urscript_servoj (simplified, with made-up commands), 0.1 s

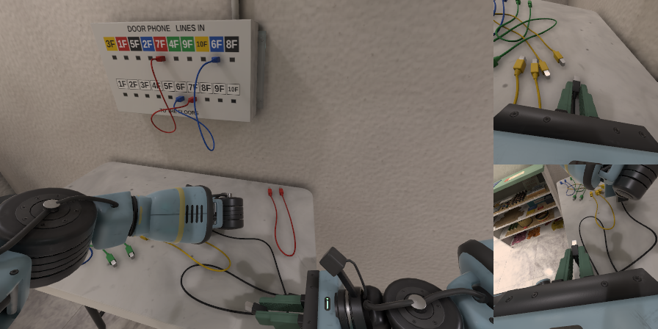R joints 143 44 -131 136 -10 -14 -80, 409 -23 825, 23 85 -48, 95 -30 -6, 12. L joints 122 8 -117 65 47 -96 -55, 691 212 755, 45 74 -49, 86 -51 1, 14. Torso joints 281. Base. Head 2 31. Camera 241 3 1206, 86 3 -51, 3 -100 0
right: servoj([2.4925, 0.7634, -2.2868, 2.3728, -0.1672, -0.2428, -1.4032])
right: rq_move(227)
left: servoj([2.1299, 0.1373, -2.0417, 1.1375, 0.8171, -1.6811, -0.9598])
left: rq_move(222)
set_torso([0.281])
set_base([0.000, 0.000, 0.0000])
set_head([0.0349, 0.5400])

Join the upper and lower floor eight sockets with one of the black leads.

right: servoj([2.4871, 0.7561, -2.2756, 2.3675, -0.1501, -0.2594, -1.3856])
right: rq_move(255)
left: servoj([2.1505, 0.1555, -2.0331, 1.1866, 0.8181, -1.6893, -0.9568])
left: rq_move(255)
